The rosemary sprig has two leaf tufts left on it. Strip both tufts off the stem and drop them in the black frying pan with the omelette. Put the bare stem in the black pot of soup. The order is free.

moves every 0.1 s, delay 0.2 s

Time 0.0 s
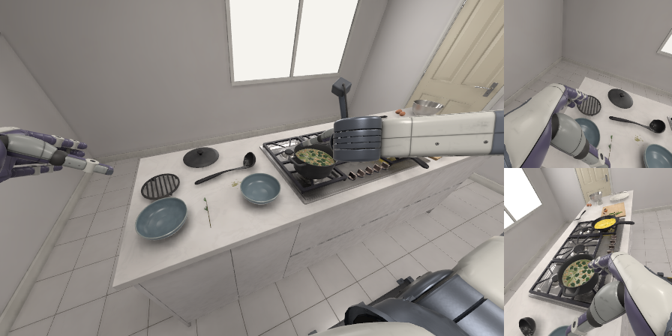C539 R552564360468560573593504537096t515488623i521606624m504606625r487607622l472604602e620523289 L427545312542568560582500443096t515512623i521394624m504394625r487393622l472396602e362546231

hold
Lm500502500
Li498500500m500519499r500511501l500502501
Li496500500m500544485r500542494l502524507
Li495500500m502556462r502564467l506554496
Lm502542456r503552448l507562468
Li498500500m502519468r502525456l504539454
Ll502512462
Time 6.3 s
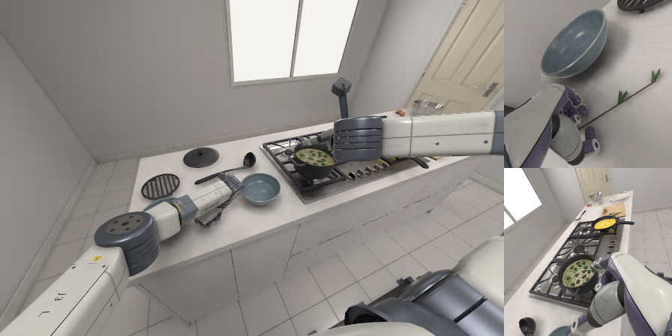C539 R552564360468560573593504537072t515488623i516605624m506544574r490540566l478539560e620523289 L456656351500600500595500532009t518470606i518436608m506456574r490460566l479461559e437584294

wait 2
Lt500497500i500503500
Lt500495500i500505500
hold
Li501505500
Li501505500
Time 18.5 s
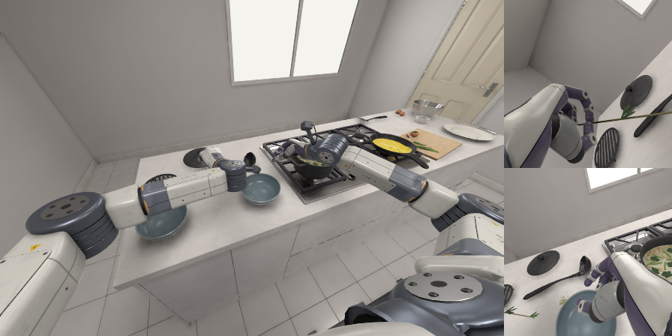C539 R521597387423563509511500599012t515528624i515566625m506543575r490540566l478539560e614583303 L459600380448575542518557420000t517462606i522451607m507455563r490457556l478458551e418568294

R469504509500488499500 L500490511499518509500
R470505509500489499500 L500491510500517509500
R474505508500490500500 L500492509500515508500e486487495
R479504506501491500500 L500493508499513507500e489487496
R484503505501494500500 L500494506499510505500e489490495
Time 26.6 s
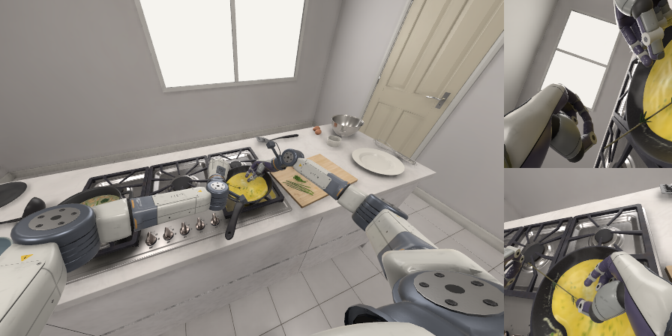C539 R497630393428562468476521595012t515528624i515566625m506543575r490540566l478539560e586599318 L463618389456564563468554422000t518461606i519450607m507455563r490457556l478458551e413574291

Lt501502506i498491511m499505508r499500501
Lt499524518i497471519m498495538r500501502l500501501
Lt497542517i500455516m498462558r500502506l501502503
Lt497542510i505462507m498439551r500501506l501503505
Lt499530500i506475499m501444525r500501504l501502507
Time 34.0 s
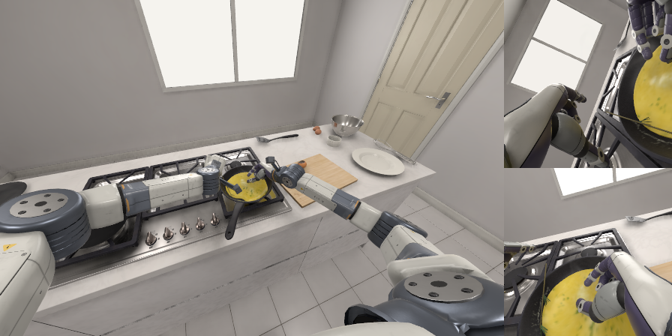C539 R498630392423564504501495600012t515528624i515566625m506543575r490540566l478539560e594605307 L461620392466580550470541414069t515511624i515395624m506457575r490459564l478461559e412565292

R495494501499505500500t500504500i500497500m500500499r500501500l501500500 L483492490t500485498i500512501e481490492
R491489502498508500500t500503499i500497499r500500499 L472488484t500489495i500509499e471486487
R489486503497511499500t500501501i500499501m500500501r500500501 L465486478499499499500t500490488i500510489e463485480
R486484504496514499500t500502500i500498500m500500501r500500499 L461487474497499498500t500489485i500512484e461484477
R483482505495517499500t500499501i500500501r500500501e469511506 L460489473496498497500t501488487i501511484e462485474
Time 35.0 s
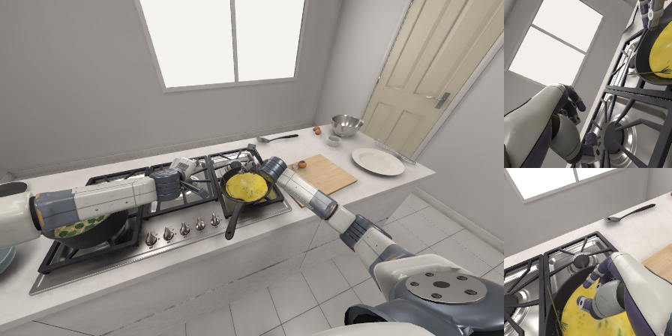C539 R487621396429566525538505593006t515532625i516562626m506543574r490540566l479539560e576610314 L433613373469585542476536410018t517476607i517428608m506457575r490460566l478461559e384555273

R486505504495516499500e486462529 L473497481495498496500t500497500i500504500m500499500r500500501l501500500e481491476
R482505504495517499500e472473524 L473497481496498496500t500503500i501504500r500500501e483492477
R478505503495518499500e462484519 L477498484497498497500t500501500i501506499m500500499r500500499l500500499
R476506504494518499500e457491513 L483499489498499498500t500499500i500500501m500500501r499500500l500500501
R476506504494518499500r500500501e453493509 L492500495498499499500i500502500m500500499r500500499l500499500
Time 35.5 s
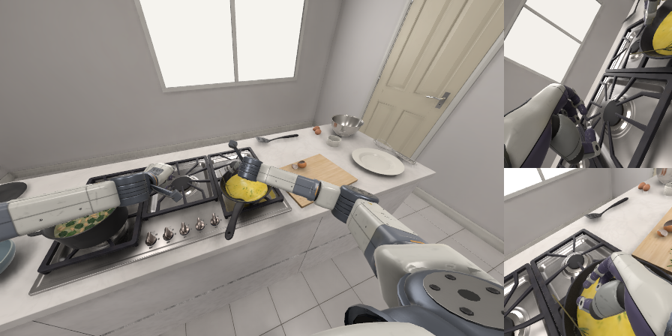C539 R479622398439569539561511578006t515531625i516562626m506543574r490540566l479539560e566594328 L418612363474590535482531407014t517474606i518434607m506456574r490460566l479461559e374551261

R477507505495517499500e453491507 Lt501496500i500501501m500500501r500500501l500500501
R479509506496515499500e456488506 Lt500499500i500502500
R481511507496513499500e460487504 Lt500497499i500504499m500500499r500500499l500500499
R483513509497510499500e466488501 Lt500499500i500501500m500500501r500500501l501500500
R486516510498507500500e471489500 Lt501497499i501503499m500500499r500500499l500500499
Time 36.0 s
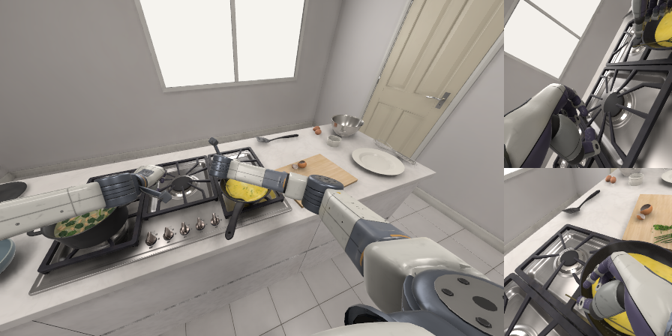C539 R468626402452573549581516556006t515531625i516562626m506543574r490540566l479539560e544589332 L415611361475591533484529406010t517471606i518436608m506457574r490460566l479461559e373550260

R489515510499504500500e478490500 Lt501500501i500498501m500500501r500500501l500500501
R493512508e484491501
R497506505
hold
hold
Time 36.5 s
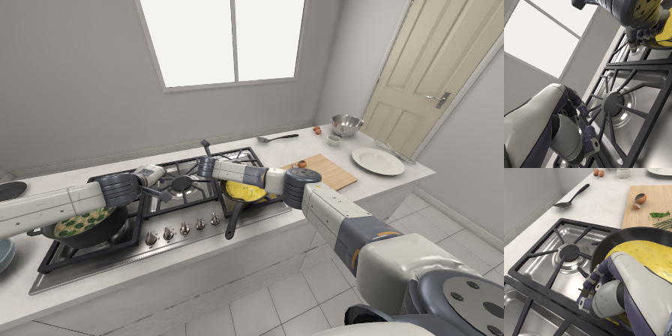C539 R462633406457575551586517548006t515531625i516562626m506543574r490540566l479539560e533584332 L416611361475591532484529406008t518470606i518437608m506457574r490460566l478461560e373550260

Rt500502500i500498500
R502500499t500506500i501493500
R503499498e504495503
Rt500506500i501493500
Rt500506499i501494499
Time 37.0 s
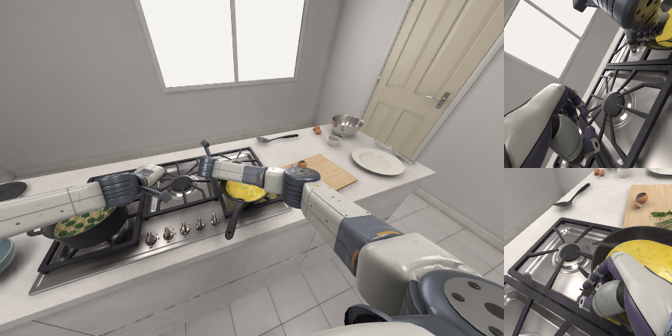C539 R463633406457575551586517548000t515536625i516557626m506543574r490540566l479539560e534584332 L416611361475591533484529406008t518470607i518436608m506457574r490460566l478461560e373550260

Rt500506499
Rt500503499i500495499r500500499
Rt500504498i500495498m500500498r500500498l500500498
Rm500500497r500500497
Rm500500497r500500497l500500497
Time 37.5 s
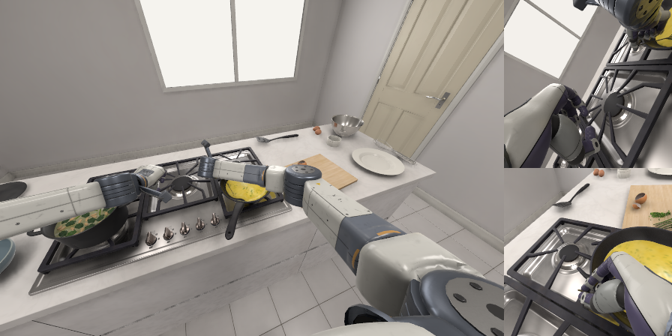C539 R463633406457575551586517548000t515539624i516553626m506543574r490540566l479539559e534583333 L416611361475591533484529406008t518470607i518436608m506457574r490460566l478461560e373550260

Rm500500497
Rt500502500r500501498l500501498
R502499501501502500500m500500498
R505497503502503501500
R510495505502505501500e504492503
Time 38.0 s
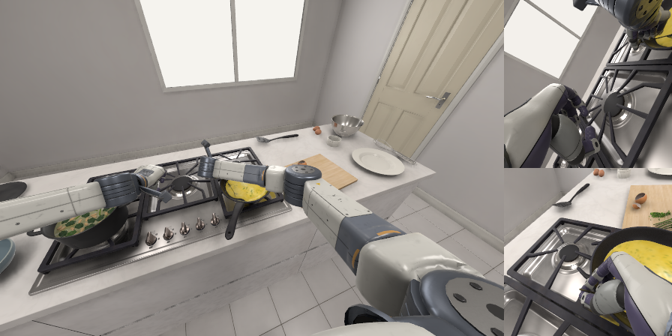C539 R463633406457575551586517547000t515540624i517551625m506543570r490541562l479540556e534583333 L416611361475591533484529406008t518470607i518436608m506457574r490460566l478461560e373550260

R514495506502507501500e504487505
R518495507502509501500e505486505
R523498507502511501500e504488505
R525499506501512500500e504488504
R527500504500513499500e504491503
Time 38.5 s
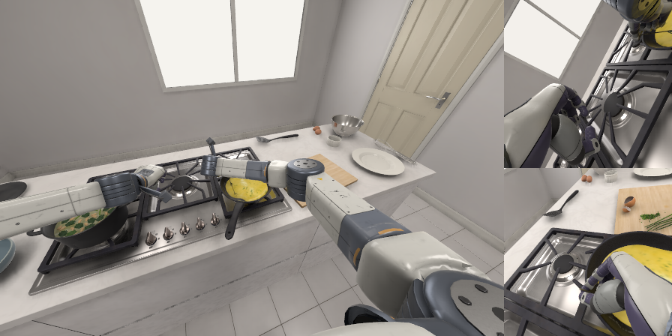C539 R471630409464572560592517536000t515540624i517551625m506543569r490541562l479540556e537578335 L416611361475591533484529406008t518470607i518436608m506457574r490460566l478461560e373550260

R527500502500513499500
R528500501500514499500
R526502498499513500500
R526505496497513500500
R525507494496513501500
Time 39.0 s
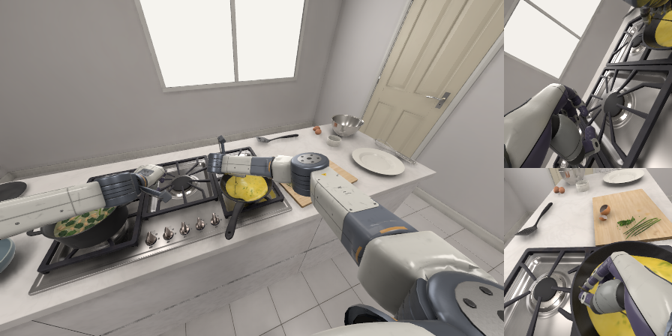C539 R485630410479572566598516514000t515540624i517551625m506543569r490541562l479540556e540576336 L416611361475591533484529406008t518470607i518436608m506457574r490460566l478461560e373550260

R525509493495513501500
R524510491494512502500
R523511488493512503500
R520510488494511503500
R517509489496510503500
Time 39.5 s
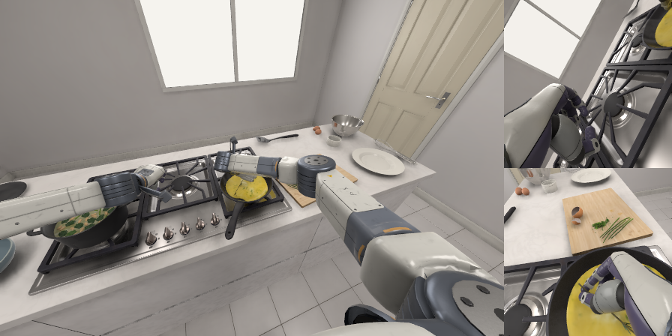C539 R498635406491577563598519491000t515540624i517551625m506543569r490541562l479540556e545578336 L416611361475591533484529406008t518470607i518436608m506457574r490460566l478461560e373550260

R514507490497509503500
R510505491497507503500
R506503494
R503502498499502500500
hold
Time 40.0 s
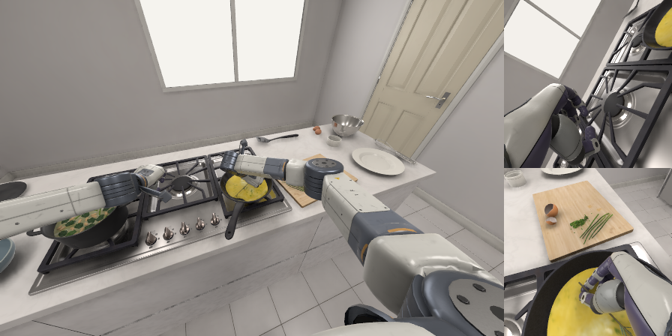C539 R505638401495580559594523476000t515540624i517551625m506543569r490541562l479540556e549580335 L415611361475591533484529406008t518470607i518436608m506457574r490460566l478461560e373550260

hold
hold
hold
R501500499t501499499i500501500m500500501r500500501l500500501
R502500499t500494500i499508501m500500503r500500502l500499502
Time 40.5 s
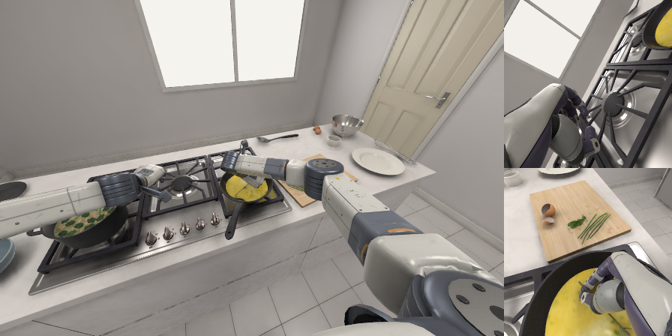C539 R505639401496581559594523476000t515540624i517551625m506543569r490541562l479540556e549580335 L416611361475591533484529406008t518470607i518436608m506457574r490460566l478461560e373550260

R502500499t500490500i498512500m500500505r500499503l501499503
Ri499511500r500499503
R500499499i499507500r500500502l500500502
R500494499l500500501
R500488500500499501500
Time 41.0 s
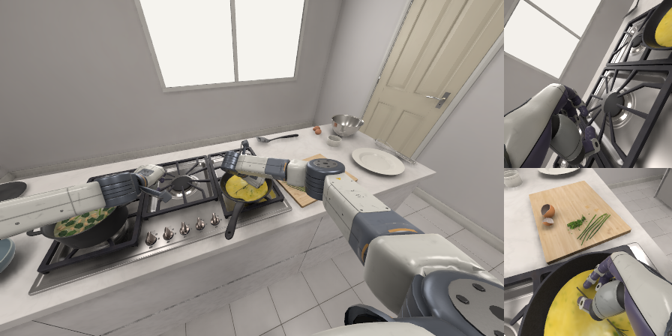C539 R506639400496581559594523476008t515530624i515563625m506544574r490540565l479539559e550580335 L416611361475591533484529406008t518470607i518436608m506457574r490460566l478461560e373550260

R500482501500496501500
R501479501500492500500
R502480501500487500500
R502483502500484500500
R502485503500483500500
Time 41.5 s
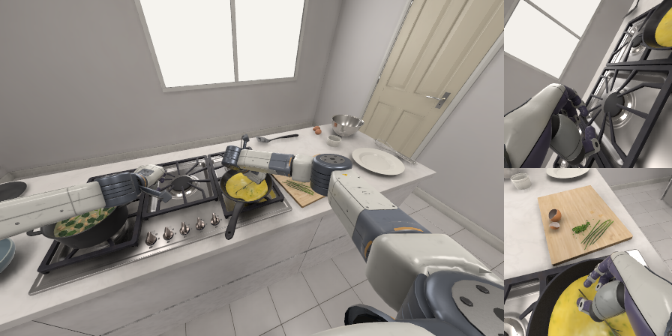C539 R506630400489581558596523486009t515530624i515564625m506544574r490540566l479539560e556576336 L416611361475591533484529406008t518470607i518436608m506457574r490460566l478461560e373550260

R502486502500483500500
R502486502500483500500
R502486502500483500500
R502488502500485500500
R501490502500488500500
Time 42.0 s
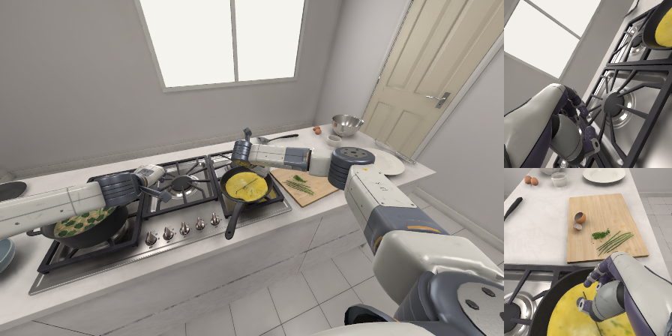C539 R506623401472581552596523515009t515530624i515564625m506544574r490540566l479539560e567570336 L416611361475591533484529406008t518470607i518436608m506457574r490460566l478461560e373550260

R500494501500493500500
R500498501
hold
hold
hold
Rt500498500i500503500
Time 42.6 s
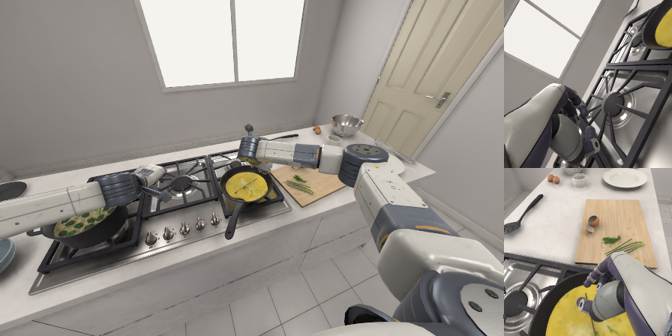C539 R506620402467581549594523526009t515530624i515564625m506544574r490540566l479539560e571569335 L416611361475591533484529406008t518470607i518436608m506457574r490460566l478461560e373550260

Rt500490502i499513502
Rt500476502i499525502
Rt500465500i499535499
Rt501471498i501527497
Rt500480496i501517496
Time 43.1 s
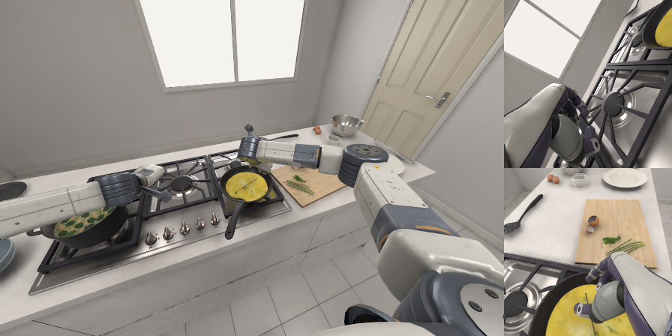C539 R506620402467581549594523526034t515514626i514582628m506544574r490540566l479539560e571569335 L416611361475591533484529406008t518470607i518436608m506457574r490460566l478461560e373550260

hold
hold
hold
Li499499501
Lt500505507i498492509
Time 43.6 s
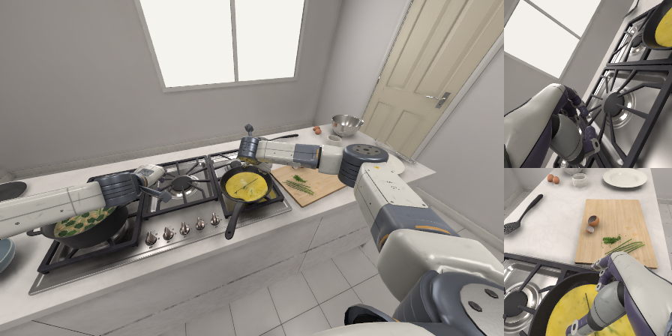C539 R506620402467581549594523526071t515488623i515604624m506544574r490540566l479539560e571569335 L416611361475591533484529406008t518470607i518436608m506457574r490460566l478461560e373550260

Lt501516516i497477517
Lt498534517i496468515
Lt498533510i499469505
Li501482499
Lt498512498i501492498
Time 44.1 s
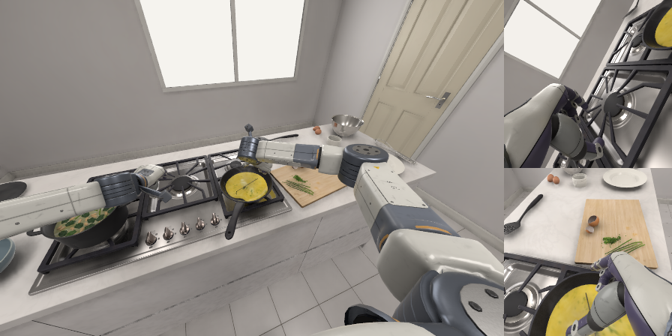C539 R506620402467581549594523526071t515488623i515604624m506544574r490540566l479539560e571569335 L416611361475591533484529406055t517500625i514403626m506457574r490460566l478461560e373550260

Li501497499
Lt499504499
R500499500500501501500t500514502i500492501 Lt500488501i500512502
R498497501501504504500t501517499i500488501 Lt500489501i500517501
R495495501502508509500t500517496i500488501 Lt500486500i500516501
R492492502503513514500t500512489 Lt500489500i500512500
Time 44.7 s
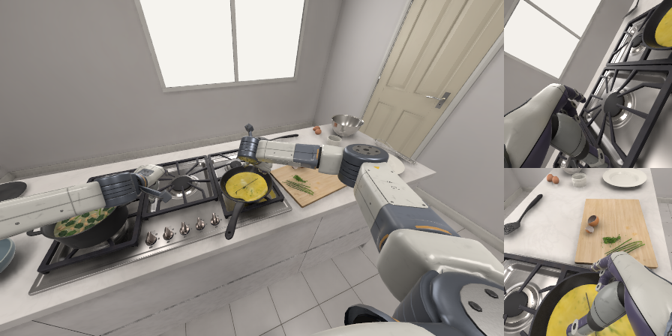C539 R506619402466580550594525524056t515499624i515597626m506544574r490540566l479539560e571569335 L416611361475591533484529406056t515502625i515405625m506457574r490460566l478461560e373550260

R490489502504516517500t501511485i500492490 Lt500488500i500513500
R489487503504520521500t501511487i500490485 Lt500486500i500512500
R489487503504522523500t502513492i501490483 Lt500488500i500512500
R490488503504524524500t501510497i501491490 Lt500490500i500512500
R492489503503524524500t500505499i501490496 Lt500491500i500505500
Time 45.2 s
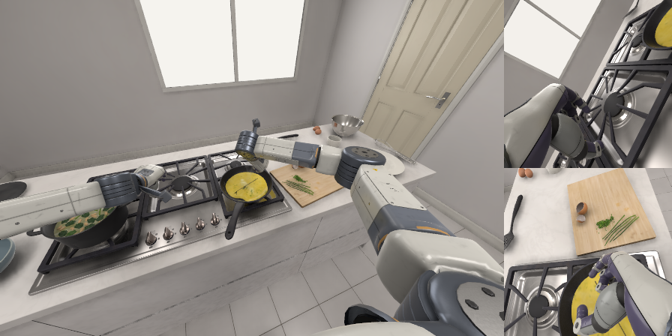C539 R501613404461564566585553499028t516518607i515580612m506544574r490540566l479539560e569571335 L416611361475591533484529406028t515484624i515425625m506457574r490460566l478461560e373550260

R493489502502525524500t500501500i501490499 Lt500491500i500505500
R494490501501525523500i501495500 Lt500498499i500504499
R495492500501525523500i500496500 Lt500501500i500501500
R496493500500525523500i500498500 Lt500499500i500502500
R497495499499525522500t500503500 Lt500493499i500505499m500500499r500500499l501500499
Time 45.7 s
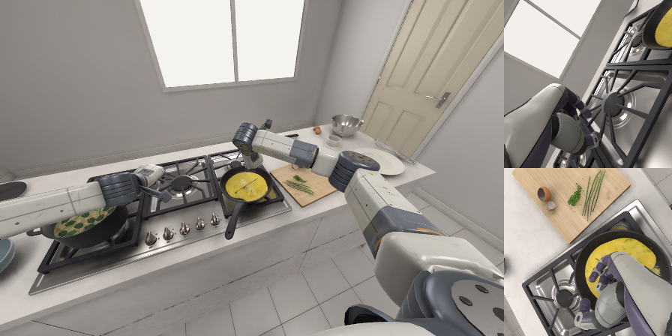C539 R498607405472546584549582471018t517523607i517569608m506544574r490540566l479539560e567575335 L415611361475591533484529406016t515476624i515434625m506457574r490460566l478461560e373550260

R498495499498526522500t500501499i500498499 Lt500499500i499500500m500500501r499500500l501500500
R498498498498526522500t500501500i500499500 Lt500496499i500504499m500499500r500500499
R498499498497526522500t500501499i500498499 Lt500501500i500499500m500500501r500500501
R498501497496526522500m500500498r500500498l500500498 Lt501496499i501504499m500500499r500500499l500500499
R499502496496526521500t500500501i500499500m499500500r499500500l501500500 Lt501493499i501507499m500500497r500500497l500500497
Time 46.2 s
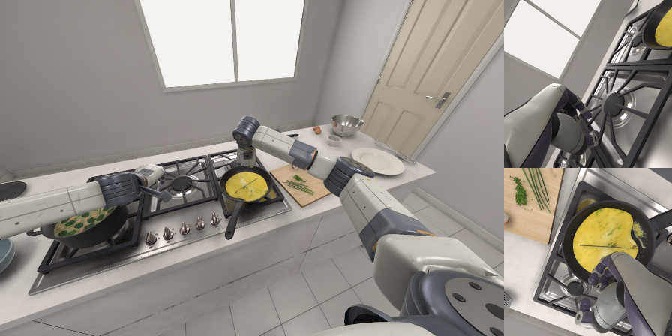C539 R497606405495542591497591458015t517525606i517566608m506543574r490540566l479539560e565580334 L416611361475591533484529406011t515472624i515436625m506456574r490460566l479461559e373550260

R498504495495526520500t500500501i500501501m500500501r500500501l500500501 Lt501491498i501509498m500500497
R498505494494526520500t500501501m500500501l500500501 Lt499503501i499495501m500500499r500500499l501500500
R498507493494526521500i500501500 Lm500500502r500500502l500500502
R498508493494526520500 Lt499507502
R498510492493526520500 Lm500500502r500500502l500500502
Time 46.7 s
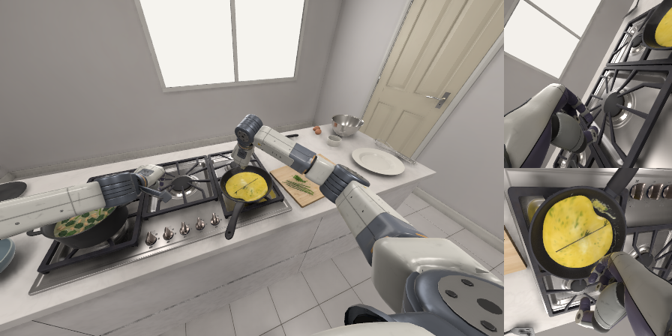C539 R497608402519553583446576464013t517527607i517567608m506543574r490540566l479539560e564586332 L416611361475591533484529406008t515470624i515437625m506457572r490460564l479461558e373550260

R497510492492526519500
R496511491491526519500
R496512490490526519500
R496514490490526519500
R496514490490527519500
